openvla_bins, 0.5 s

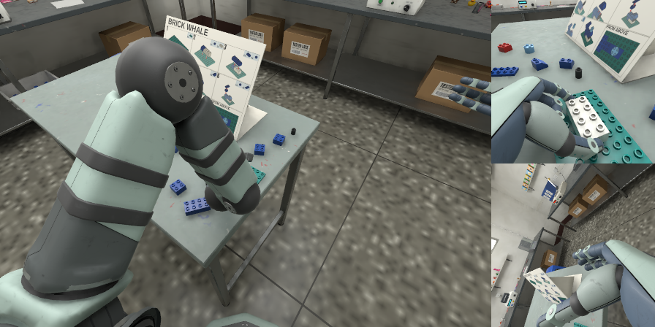R 360 -118 344, -89 -43 15, 33 -37 87, 81, tips 13 -10 103, 18 89 104, 3 90 105, -11 90 102. L -51 10 654, 41 0 91, 82 43 -37, 41, tips 14 -3 104, 13 -77 105, 5 -37 56, -9 -35 50. Base. Camera 1331, 0 -65 -76

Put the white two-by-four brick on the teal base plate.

128 128 128 128 128 128 255 128 128 128 128 128 128 128 128 128 128 128 128 132 121 117 128 128 128 159 128 134 128 128 123 128 128 128 129 128 128 129 128 128 128
